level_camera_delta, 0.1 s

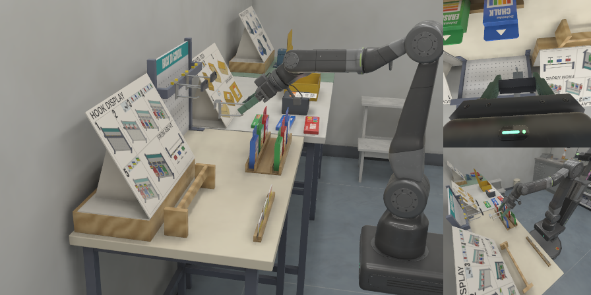R 78 495 1689, -74 66 16, -21 0 -98, 68. Base. Camera 1508, 0 35 94, 100 -1 0

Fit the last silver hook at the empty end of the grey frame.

R509483551500501500490 B500500500
